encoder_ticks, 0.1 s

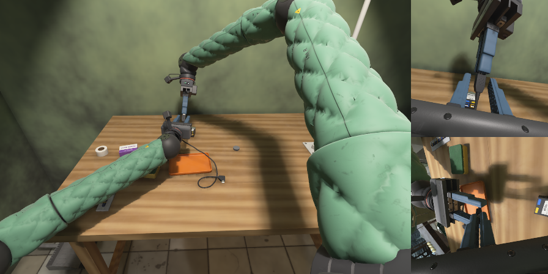R joints -54 142 23 73 160 -87 120, 831 -457 935, -40 40 -82, 74 -39 -55, 5. L joints 67 -1 -82 85 -17 -37 81, 818 -443 911, 69 -72 0, -72 -69 0, 32. Torso joints 541. Camera 136 -58 1321, 68 -50 -54, -59 -81 0
1429,3661,2312,2873,3868,1064,3419,5,2810,2042,1116,3019,1851,1624,2970,32,541

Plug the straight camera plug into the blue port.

1415,3638,2360,2873,3830,1054,3590,0,2810,2041,1116,3019,1852,1623,2970,0,541
